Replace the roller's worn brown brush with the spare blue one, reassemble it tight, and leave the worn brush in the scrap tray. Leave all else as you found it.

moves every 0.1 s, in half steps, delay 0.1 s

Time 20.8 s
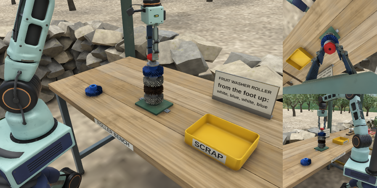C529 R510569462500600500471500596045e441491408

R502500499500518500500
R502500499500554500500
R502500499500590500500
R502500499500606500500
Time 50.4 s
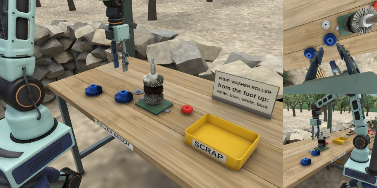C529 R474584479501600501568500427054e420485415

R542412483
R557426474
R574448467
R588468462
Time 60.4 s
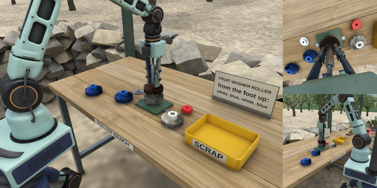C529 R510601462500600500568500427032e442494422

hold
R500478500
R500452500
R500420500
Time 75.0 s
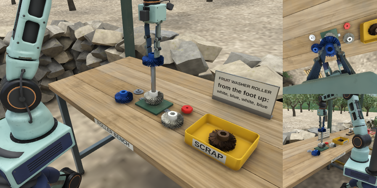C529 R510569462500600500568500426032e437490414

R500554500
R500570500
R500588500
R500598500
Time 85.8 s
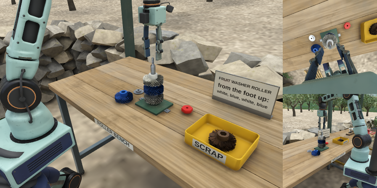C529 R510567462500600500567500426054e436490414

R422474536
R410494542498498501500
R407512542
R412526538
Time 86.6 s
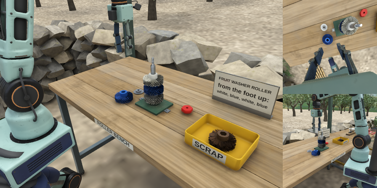C529 R477570478501600499567499426058e421485412

R487600506
R497600502
R500602500
R500598500
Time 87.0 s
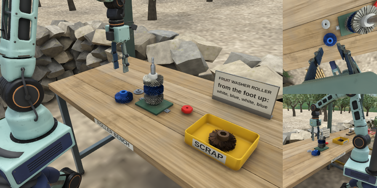C529 R474591479500600500568500427058e424486416

R499574498
R500550497
R500524500
hold
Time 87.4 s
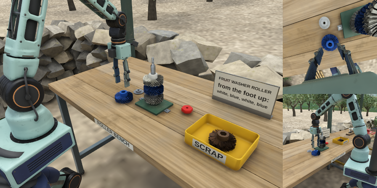C529 R474608479500600500568500427058e430489421

hold
hold
R502512499
R502526499
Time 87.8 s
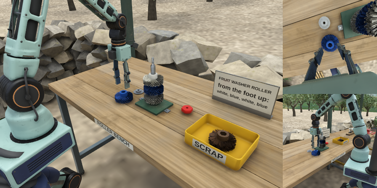C529 R474609479500600500568500427058e430489421

R500538500
R500542503500498500500
R500538500
R500528500
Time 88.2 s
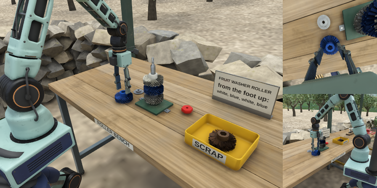C529 R474617479500600500569500428058e433491424

R500514500
R500506500
hold
R500500500500500500463
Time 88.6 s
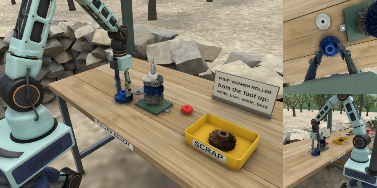C529 R474620479500600500569500428058e434493426

hold
hold
hold
hold
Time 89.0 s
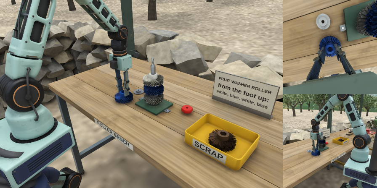C529 R474620479500600500569500428032e434493426

hold
hold
hold
R500482500
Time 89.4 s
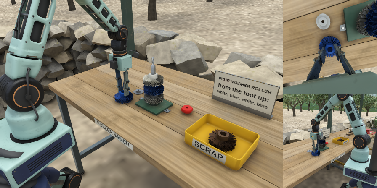C529 R474620479500600500569500428032e434493426

R500460500
R500432500
R500410500
R499400498
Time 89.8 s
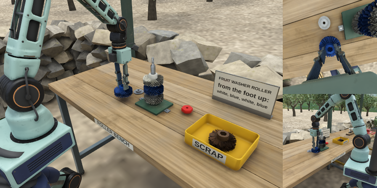C529 R474609479500600500569500427032e431490422

R500400500
R501398502
R500400500
R503398498
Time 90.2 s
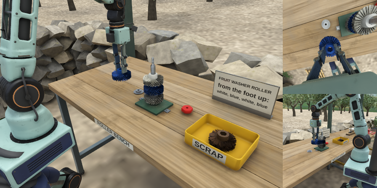C529 R474587479500600500569500428032e424486415

R511400495
R525406490
R542416483
R562432473
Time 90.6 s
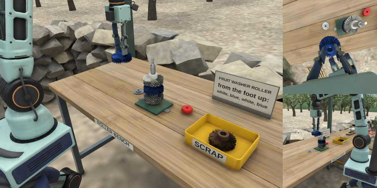C529 R477566478500600500569500428032e421485411

R576450466
R585470461
R591484459
R593496458
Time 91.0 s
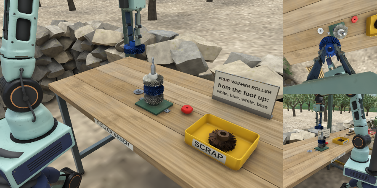C529 R494556470499600500569501427032e426486413

R587502460
R561512472
R531520485500502497500
R511516495
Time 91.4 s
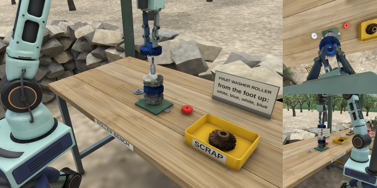C529 R509557462499600500569501427032e436490415

hold
hold
hold
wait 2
R501518502
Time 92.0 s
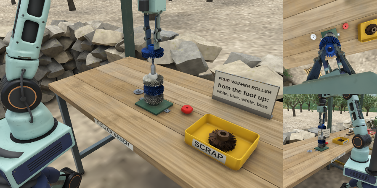C529 R510559462500600500568500427032e436490415

R501538502
R500550500
R499552498e507502495
R500546500
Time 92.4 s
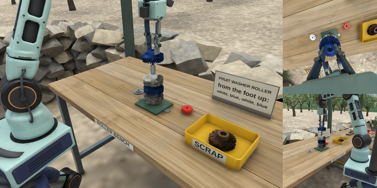C529 R510565462500600500568500427032e436490415

R500540500
R500538500
R500538500
R500528500
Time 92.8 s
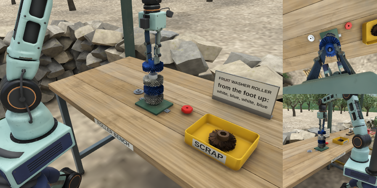C529 R510575462500600500568500427032e438490415

R500514500500502500522
hold
R500502500500500500500
hold
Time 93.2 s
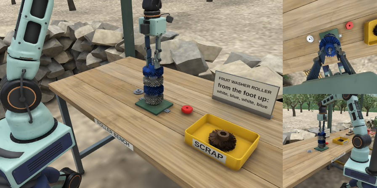C529 R510579462500600500568500426039e438491415

hold
hold
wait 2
R500484500500498500500
R500462500500494500500
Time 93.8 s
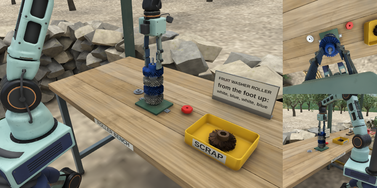C529 R510579462500600500568500427054e438491415

R500434500500492500500
R498420504500490500492
R484426529500486500500
R467448558500486500500
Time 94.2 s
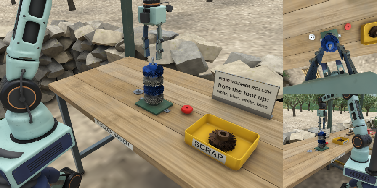C529 R510567463500600500572500430052e437490414

R455476581498486501500
R451498589498484501500
R450520592500484500500
R451538586502486499500
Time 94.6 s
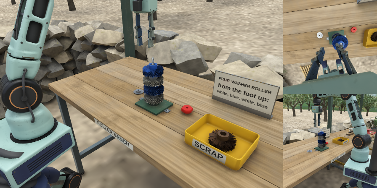C529 R502560478500600499579500439046e436491420

R461562572503486500500
R469582556501486502500
R483598534501486502500
R491604519500486500500
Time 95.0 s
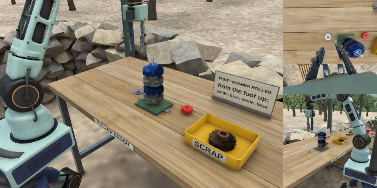C529 R493572494500600500585500448046e437494427

R496604505502486499500
R498608501502486499500
R502608499
R500602500500496500500
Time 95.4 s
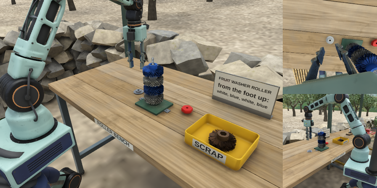C529 R492596496500600499590500457046e441498431

R500578500
R499554498
R499526498
R500506500
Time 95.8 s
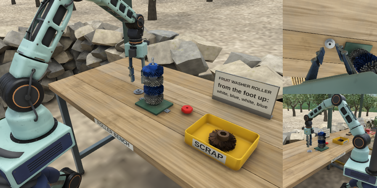C529 R492613496500600499591500459046e445502435

hold
hold
R503514500
R503528500
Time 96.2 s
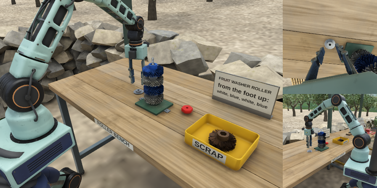C529 R492614496500600500591500459046e445502435

R500538500
R500540500
R500536500
R500530500
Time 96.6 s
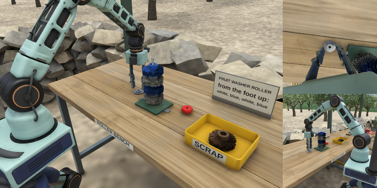C529 R492623496500600499591500459046e447505437

R500516500
hold
hold
R500500500500500500470
hold
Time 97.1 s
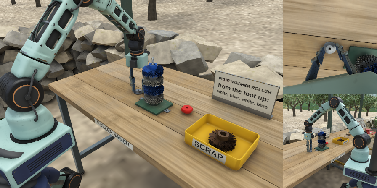C529 R492626496500600499591500459046e448507439

hold
hold
hold
hold
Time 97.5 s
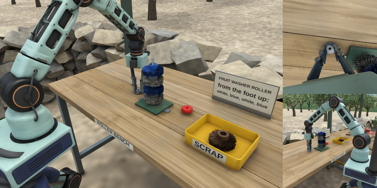C529 R492626496500600499591500459027e448507439

hold
hold
R500480500
R500458500
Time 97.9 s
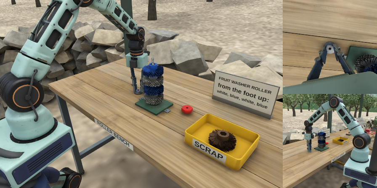C529 R492626496500600499591500459027e448507439

R500428500
R500408500
R500396500
R500394500
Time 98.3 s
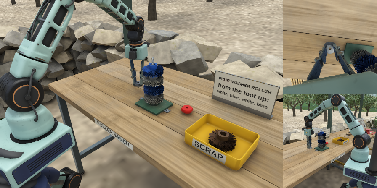C529 R492612496500600500591500459027e444502435

R500396500501500502500
R500398500
R503396498500500500500
R504396492
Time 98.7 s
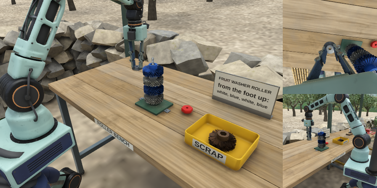C529 R492589496500600500591500459027e440497429

R511404477
R522410462
R533428442
R541448427
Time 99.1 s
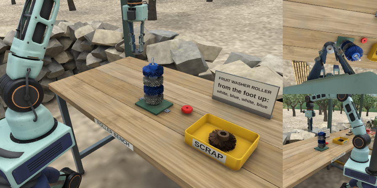C529 R495568492500600500591500459027e437494425

R549468416
R549484411
R547496415
R544504420
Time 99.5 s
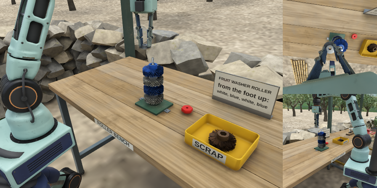C529 R504560474500600501591500459027e437491418

R529518448
R512528479
R502528496
R500524500
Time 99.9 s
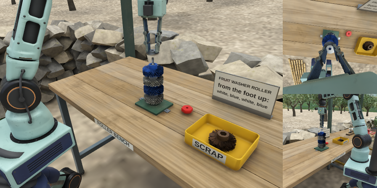C529 R510563463500600500591500459027e437490414

R500518500
R500516500
R500510500
hold
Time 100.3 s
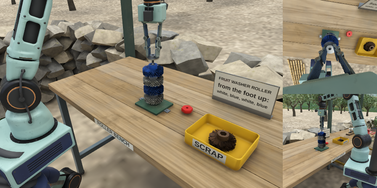C529 R510568462500600500591500459027e438490414

hold
hold
R500506500
R500516500
R500522500
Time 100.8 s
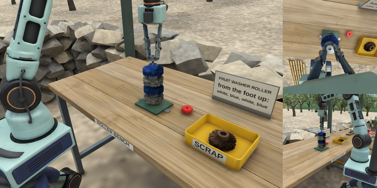C529 R510569462500600500591500459027e438490414

R500522500
R500518500
R500512500500500500517
hold
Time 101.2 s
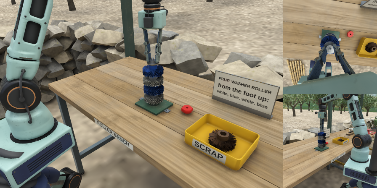C529 R510573462500600500591500459027e438491414

R500500500
hold
hold
hold
R500492500
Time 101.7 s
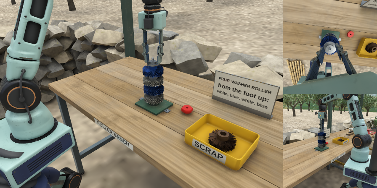C529 R510574462500600500591500459044e438491414

R500478500
R500458500
R505444497500500500522
R530444484
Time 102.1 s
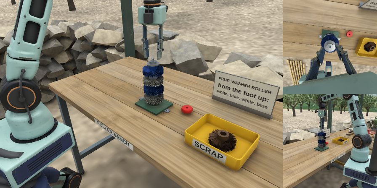C529 R510568462500600500591500459044e438490414

R558454468e539516497
R580478458
R590500451
R593520451
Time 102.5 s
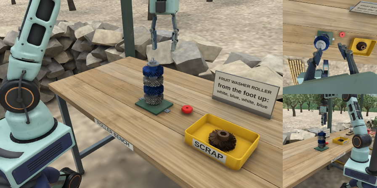C529 R524560455500600500591500459066e445493414

R588536452
R574560459
R560582467
R539596482
